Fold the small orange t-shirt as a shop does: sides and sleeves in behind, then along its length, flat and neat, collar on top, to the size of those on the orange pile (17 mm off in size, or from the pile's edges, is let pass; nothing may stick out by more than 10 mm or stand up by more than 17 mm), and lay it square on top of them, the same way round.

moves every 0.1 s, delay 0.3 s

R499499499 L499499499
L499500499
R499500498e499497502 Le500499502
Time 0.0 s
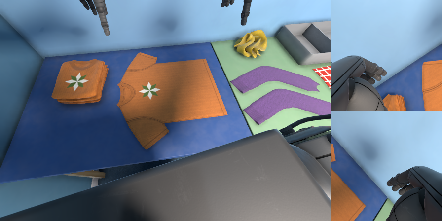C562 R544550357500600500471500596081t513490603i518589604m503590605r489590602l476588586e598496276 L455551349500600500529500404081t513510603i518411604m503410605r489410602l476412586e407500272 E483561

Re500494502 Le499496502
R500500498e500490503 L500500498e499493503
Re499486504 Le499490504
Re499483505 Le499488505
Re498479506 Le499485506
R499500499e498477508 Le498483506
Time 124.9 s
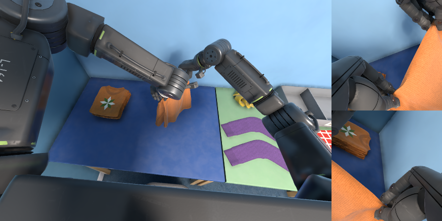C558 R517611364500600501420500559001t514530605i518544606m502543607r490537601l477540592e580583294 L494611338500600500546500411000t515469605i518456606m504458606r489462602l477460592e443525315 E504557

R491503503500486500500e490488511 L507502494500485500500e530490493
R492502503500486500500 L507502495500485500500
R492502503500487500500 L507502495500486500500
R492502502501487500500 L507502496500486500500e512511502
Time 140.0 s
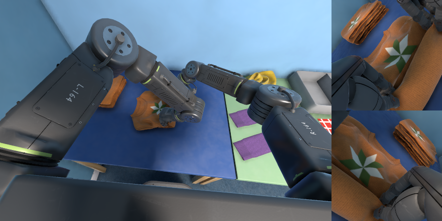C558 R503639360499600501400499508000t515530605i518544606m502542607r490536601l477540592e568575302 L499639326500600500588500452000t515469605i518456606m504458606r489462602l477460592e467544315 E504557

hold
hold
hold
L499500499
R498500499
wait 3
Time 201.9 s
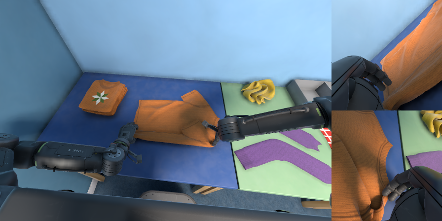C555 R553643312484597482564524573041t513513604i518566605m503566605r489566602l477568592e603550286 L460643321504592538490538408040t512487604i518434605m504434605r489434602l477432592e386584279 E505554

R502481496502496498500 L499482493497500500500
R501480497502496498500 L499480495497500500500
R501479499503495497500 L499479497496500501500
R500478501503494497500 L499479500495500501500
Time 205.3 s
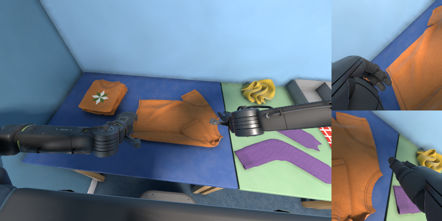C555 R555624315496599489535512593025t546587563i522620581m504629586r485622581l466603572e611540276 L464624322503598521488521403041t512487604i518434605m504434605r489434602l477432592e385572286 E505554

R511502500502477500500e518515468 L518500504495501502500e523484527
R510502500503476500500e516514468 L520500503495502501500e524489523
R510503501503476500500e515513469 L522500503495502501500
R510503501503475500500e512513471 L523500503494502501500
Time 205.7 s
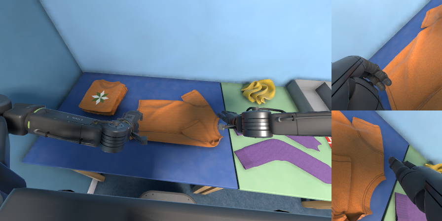C555 R558625316499599489513511599025t546587563i522620581m504629586r485622581l466603572e617544266 L469625323502599517487517402041t512487604i518435605m504434605r489434602l477432592e392563298 E505554

R511504501503474500500e510511472 L524500504494502501500e524494519
R511505500503474501500e509510474 L525500504494502501500e529488521
R510505500504474501500e507508477 L526500504495502500500e531482522
R509506500504474502500e505507480 L526500503495502500500e533481521
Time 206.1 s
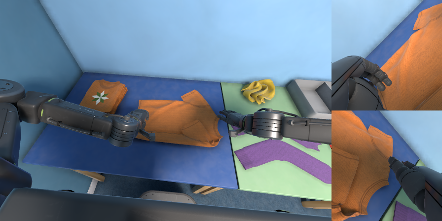C555 R561626316501600492488508599025t546587563i522620581m504629586r485622581l466603572e621548257 L476625324501599511484511402041t512487604i518435605m504434605r489434602l477432592e400561304 E505554

R509506500504475502500e504506484 L526500504495502501500e533478520
R508506501504475502500e503506488 L526501504495502501500e534479518
R508506501504476502500e502505491 L526501504495502501500e533484515
R507507501504476502500e501504495 L527501504496502501500e533485514
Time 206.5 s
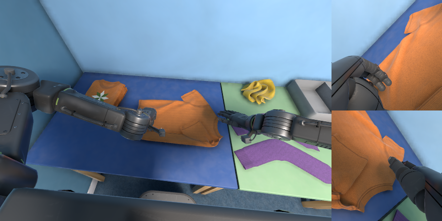C555 R564628316502600496461505592025t546587563i522620581m504629586r485622581l466603572e623551250 L483625325501600505482505402041t512487604i518435605m504434605r489434602l477432592e409556310 E505554

R506508501505477503500 L528501504496502501500e534485513
R506510501505477503500 L528502504496502501500e533489511
R506512501506478504500e499506502 L529502504496502500500e531493509
R506514501507479504500 L529503504496502500500
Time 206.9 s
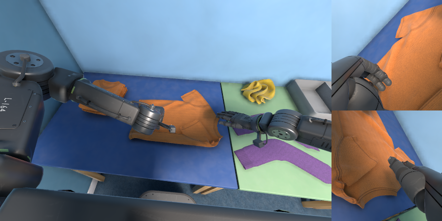C555 R567630317500600499439501579025t546587563i522620581m504629586r485622581l466603572e623552248 L492626327500600500480500402041t512487604i518434605m504434605r489434602l477432592e420551315 E505554

R505515501507480505500 L530503504496503500500
R504516500507481505500 L530504504496503501500
R504518500507482506500 L530505504496503501500
R503519501508483506500 L529505504496502501500
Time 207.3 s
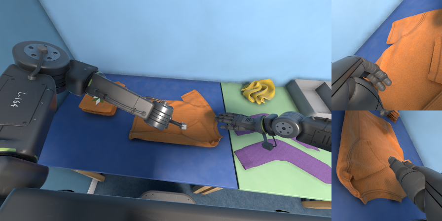C555 R569634317496600505422494563025t546587563i522620581m504629586r485622581l466603572e623554248 L501627328499600496478495403041t512487604i518435605m504434605r489434602l477432592e429549317 E505554

R503519501508484507500 L528506504496502500500
R503519500507485507500 L528506504497502500500
R502518500507486507500 L527507503497502500500
R502518500507487507500 L525507503497502500500
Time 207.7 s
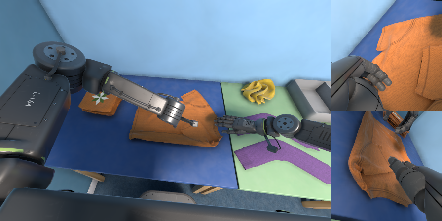C555 R570640318488599510412485546025t546587563i522620581m504629586r485622581l466603572e622559250 L510628329497600491476491403041t512487604i518434605m504434605r489434602l477432592e437551318 E505554

R502517501506488507500 L524507503498502500500
R501517500505489506500 L522508502498502500500
R501516500504491506500 L521508502
R500514500504492505500e493520506 L519508502499501500500
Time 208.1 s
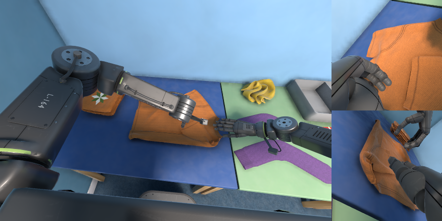C555 R571646318479597514408476531025t546587563i522620581m504629586r485622581l466603572e621565252 L518631330496599487474487404041t512487604i518434605m504434605r489434602l477432592e444554318 E505554

R500512500503495504500e494518503 L517508501
R500510499e495515501 L515509500
R499509499e496512501 L513509500500500500500
R499508499e496510501 L511511500
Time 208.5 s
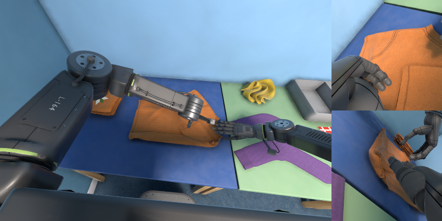C555 R571650319471594516407468521025t546587563i522620581m504629586r485622581l466603572e619570254 L525633331496599486472485405041t512487604i518434605m504434605r489434602l477432592e450557318 E505554

R499508499e496511502 L509512500
R500508499e496511501 L508513500
R499508499e496510501 L507513500
R499508499e496510501 L506513500
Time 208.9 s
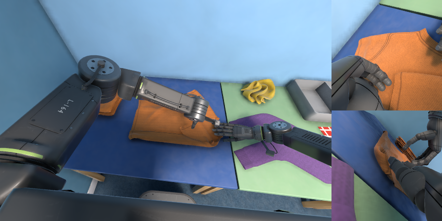C555 R571653319470594517408467519025t546587563i522620581m504629586r485622581l466603572e617573254 L529636331495599485472485405041t512487604i518434605m504434605r489434602l477432592e455560317 E505554

hold
R499503499 L502505500
hold
hold
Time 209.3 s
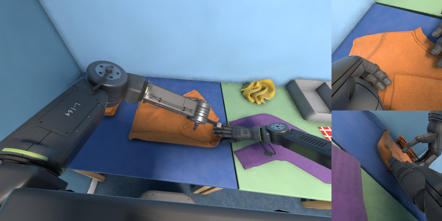C555 R571656319470594517408467519025t546587563i522620581m504629586r485622581l466603572e616576254 L532641332495599485472485405041t512487604i518434605m504434605r489434602l477432592e457563316 E505554

hold
hold
hold
hold
hold
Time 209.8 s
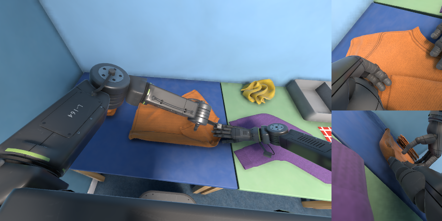C555 R571657319470594517408467519025t546587563i522620581m504629586r485622581l466603572e616576254 L532642332495599486472485405041t512487604i518434605m504434605r489434602l477432592e458563316 E505554

hold
L499500499
R498500499 L499502499
R498501499e498506499 L499503499
R498502499e498507498 L499503499
R499502499e498508498 L499503499
Re498507499 L499504499
R499501500 L499504499
R499502500 L499504499e499509498
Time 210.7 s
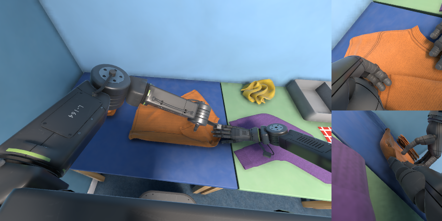C555 R571658319470594517408467519025t546587563i522620581m504629586r485622581l466603572e616578253 L532643332495599486472485405041t512487604i518434605m504434605r489434602l477432592e458564316 E505554

hold
hold
Ri500500501
hold
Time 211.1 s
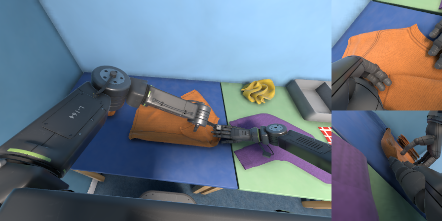C555 R571658319470594517408467519026t546587563i522621581m504629585r485622581l466603572e616579253 L532644332495599486472485405040t512487604i518435605m503434605r489434602l477432592e458565315 E505554

hold
Ri500498502
Ri500499501m499499501
R500500499500500498500i500498501
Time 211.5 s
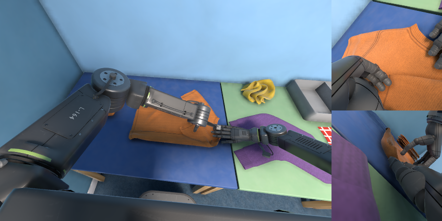C555 R571658319470594517408467519026t546587563i522621581m504630585r485622581l466603572e616579253 L532644332495599486472485405040t512487604i518435605m503435605r489434602l477432592e458566315 E505554

Ri500498502m499498501 Li500499500m500499501
R501501499499500497500
R501502499499500497500m500498502
R501502499499500496500i501498503
R501502499499500496500m500498503 L498500500
R501502499i501496504m500497504 L498500501499499500500
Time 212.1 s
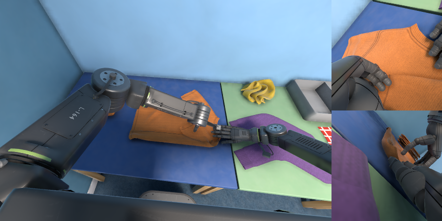C554 R571658319471594517407468519026t546587563i522622580m503629584r485622581l466603572e616579253 L532644332496599486472485405041t512487604i518434605m503434605r489434602l477432592e458566315 E505554

Ri501496505m500496505 L497500503
Ri501495506m501495506 L497500504500498500500
Rr500500501 L496500505500497500500
Ri501494507m501494507 L496500505i499500500
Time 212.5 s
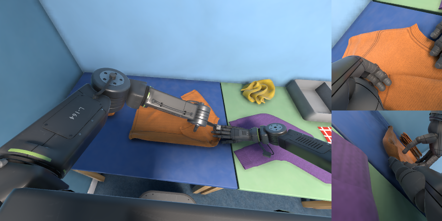C554 R571659319473595516406470519027t546587563i522623579m503631583r485622581l466603572e616578253 L532644332496599486472485405040t512487604i518434605m504435605r489434602l477432592e458566315 E505554

Ri501493507 L496500505500497500500
Rm501494508 L496500505m499498500
Ri501493507m501493508 L497500505500497500500
Ri501493507 L497500505i500499500
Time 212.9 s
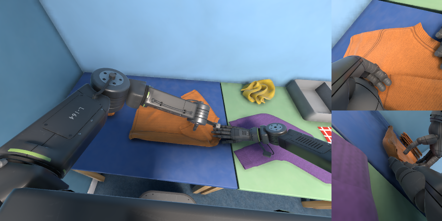C554 R572658319473595516407470519027t546587563i522622579m503631583r485622582l466603572e616578253 L532644334496599486474485404040t512487604i517435605m504435605r489434602l477432592e457566316 E505554

Ri501493507 L497500505500497500500
Ri501493508 L497500505
Rm501493508 L497500505500497500500i501499500m500499500
L497500505i501498501
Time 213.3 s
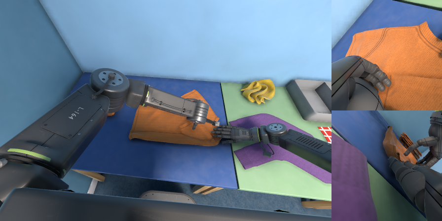C554 R572658319473595516407470519026t546587563i522621580m504630584r485622582l466603572e616578253 L531644335496599485477485404040t512487604i517435605m503434605r489434602l477432592e457566316 E505554

Rm501492508 L497500505500497500500m501499500
Ri501492508m501493507 L496500505
L497500505500497500500m501500500
Rm501492507 Lm500501500
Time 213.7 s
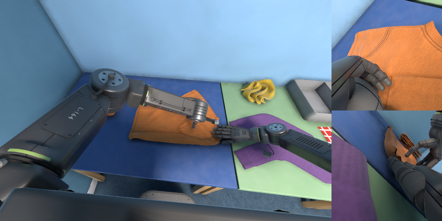C554 R572658319472595516407470519026t546587563i523621581m504630585r485622582l466603572e616578253 L530644337497599485480485403040t512487604i518435605m503434605r489434602l477432592e457567316 E505554

Li499497500
hold
Rm500493508
Li500496499
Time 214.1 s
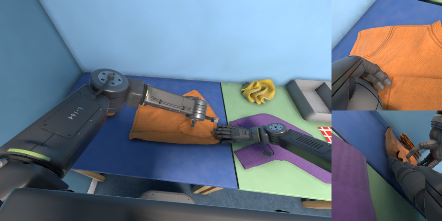C554 R572658319472595516407469519025t546587563i523621581m504629585r485622582l466603572e616578253 L530644338497599485482485403040t512487604i518436606m504434605r489434602l477432592e457567316 E505554

hold
hold
hold
L499500500
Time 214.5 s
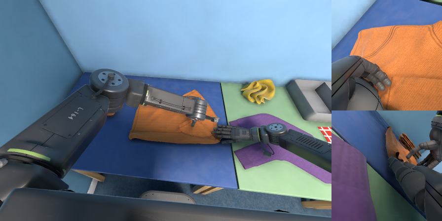C554 R572658319472595516407469519025t546587563i523621581m504629585r485622582l466603572e616578253 L530644338497599485482485403041t512487604i518434605m504434605r489434602l477432592e457567316 E505554

R500501499 L498497499i500499501
R500496499m501492507 L497491499
R500489499499500497500 L496484498
R500484498498499497500i500493507 L494480498i500501500
R499481497i500495505m500496504 L492480496500501500500i500502500
R498481497498499499500i500498501m500499502 L489483495
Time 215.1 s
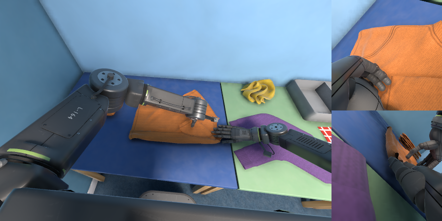C555 R572657319473595516407470519024t546587563i523619583m504627587r485622582l466603572e617577253 L529643338497599485482485403042t512487604i518432606m504434605r489434602l477432592e456566316 E505554

R496483496i500504496m500505496 L486485494500502500500e486487504
R493485496i500507494m499506495 L482487492500504500500
R488487495499500500500m499505495 L479487491500506500500
R484488493499500500500i499503497 L475488489500508500500
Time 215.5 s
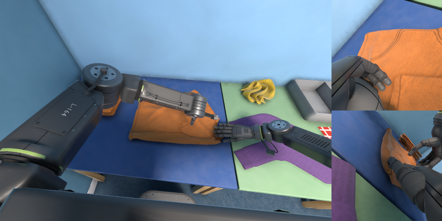C555 R571652318474596514406472519019t546587563i523613588m504623592r485622582l466603572e618574251 L527637337497599485482485403041t512487604i518434606m504434605r489434602l477432592e452562317 E505554

R478488492498500500500 L471488487500510500500
R473488491i500501498m501500500 L467489486501512500500
R467488490i500500499m501500500 L463490484501514500500e460485499
R463489490499500500500 L460490484501515500500
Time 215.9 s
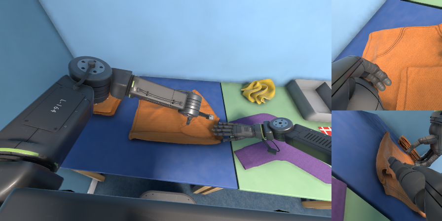C555 R568648317474596513406472519024t546587563i523620582m503627588r485622582l466603572e619571250 L521633335496599486476485404041t512487604i518434606m504434605r489434602l477432592e444558318 E505554

R459490489499500500500m500500499 L458491482500516500500
R456491489 L457492482500517500500
R453492489499500500500m499500500 L456494482500517499500
R452493489m500504495 L456495483501517499500e452487486
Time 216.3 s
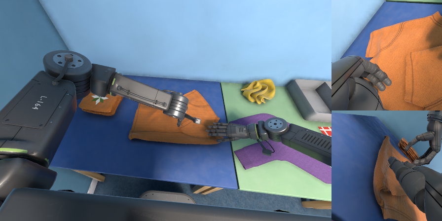C555 R559645314474596511406473520024t546587563i522620581m504626589r485622582l466603572e619571250 L510630331494599488462487408041t512487604i518434606m504434605r489434602l477432592e431554317 E505554

R452494490 L456497483500517499500
R454495491499500500500m500504495 L457498484500516500500
R456497493e490504524 L458499485500515500500
R458498494499501501500e488503526 L458500485500515500500
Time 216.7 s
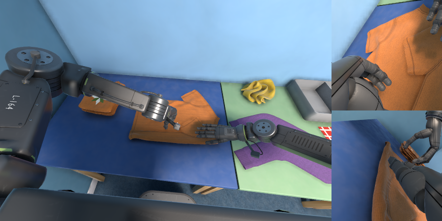C555 R545643311475596510406473520023t546587563i522620581m504626590r485622582l466603572e618572254 L497628326493599490446488417041t512487604i518434606m504434605r489434602l477432592e416550313 E505554

R459499495499501501500 L457502485500515500500
R460499496m500499500 L456503485500515499500e452503467
R460500496m500503497 L456504485500514499500e451509462
R460501497499501500500 L456505486500514499500e454512459
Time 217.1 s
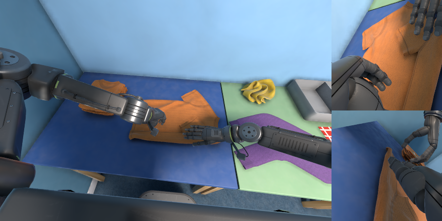C555 R532642309475596509406473521024t546587563i522620581m504626589r485622582l466603572e615573261 L484628321492599491433488427041t512487604i518434606m504434605r489434602l477432592e402547307 E505554

R460501497 L458505487501513500500e459510459
R461502498m500500499 L461506488501513500500e465507461
R462502498499501501500m500500499 L465507489501512500500e471507464
R463503498 L468508491500512500500e476505468
